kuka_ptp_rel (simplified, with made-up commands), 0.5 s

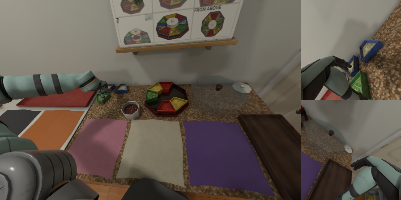R joints 68 92 -35 131 -134 94 -147, 480 -269 975, 0 0 -100, 100 0 0, 81, tips 13 -10 103, 18 89 104, 3 89 105. L joints 115 114 -119 124 -154 73 -125, 454 505 878, -4 23 -97, -87 -49 -8, 78, tips 12 6 104, 18 -85 105, 3 -84 105. Torso joints 155. Base. Head 26 36. Camera 198 39 1265, 57 35 -74, 42 -90 -11

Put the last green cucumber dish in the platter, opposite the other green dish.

R: PTP_REL {A1 0.02, A2 -0.06, A3 -0.05, A4 -0.08, A5 -0.03, A6 0.01, A7 -0.05}
L: PTP_REL {A1 -3.93, A2 4.03, A3 -1.75, A4 -4.84, A5 1.77, A6 -14.95, A7 -6.01}
L: GRIP(77.6)
